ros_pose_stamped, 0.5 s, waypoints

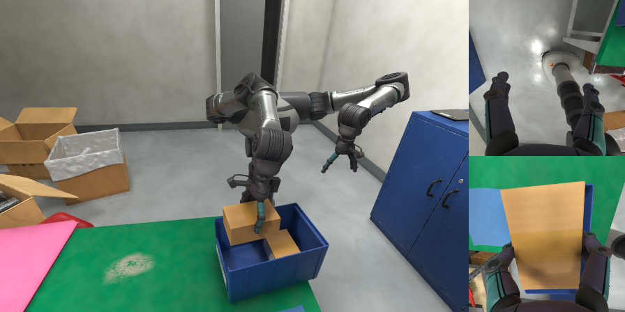R 452 -145 965, 8 -20 -98, -99 -15 -5, 64, tips 0 -38 96, 8 38 97, -8 38 97. L 270 170 950, 0 0 -100, 0 -100 0, 83, tips 0 50 96, 8 -49 97, -8 -49 97. Camera 808 -233 1322, -86 12 -49, 13 99 1
right_pose: {position: {x: 0.4517, y: -0.1452, z: 0.9653}, orientation: {x: 0.751, y: -0.652, z: 0.095, w: 0.050}}
right_gripper: {position: 0.0638}
right_thumb: {thumb_x: 0.0000, thumb_y: -0.0376, thumb_z: 0.0964}
right_index: {index_x: 0.0076, index_y: 0.0375, index_z: 0.0971}
right_middle: {middle_x: -0.0076, middle_y: 0.0375, middle_z: 0.0971}
left_pose: {position: {x: 0.2703, y: 0.1699, z: 0.9505}, orientation: {x: -1.000, y: 0.000, z: 0.001, w: 0.000}}
left_gripper: {position: 0.0832}
left_thumb: {thumb_x: 0.0000, thumb_y: 0.0500, thumb_z: 0.0960}
left_index: {index_x: 0.0076, index_y: -0.0493, index_z: 0.0967}
left_middle: {middle_x: -0.0076, middle_y: -0.0493, middle_z: 0.0967}

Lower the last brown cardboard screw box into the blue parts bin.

right_pose: {position: {x: 0.4513, y: -0.1453, z: 0.8709}, orientation: {x: 0.751, y: -0.652, z: 0.095, w: 0.049}}
right_gripper: {position: 0.0493}
right_thumb: {thumb_x: 0.0000, thumb_y: -0.0125, thumb_z: 0.0941}
right_index: {index_x: 0.0076, index_y: 0.0148, index_z: 0.0953}
right_middle: {middle_x: -0.0076, middle_y: 0.0148, middle_z: 0.0953}
left_pose: {position: {x: 0.2700, y: 0.1699, z: 0.9506}, orientation: {x: -1.000, y: 0.000, z: 0.000, w: 0.000}}
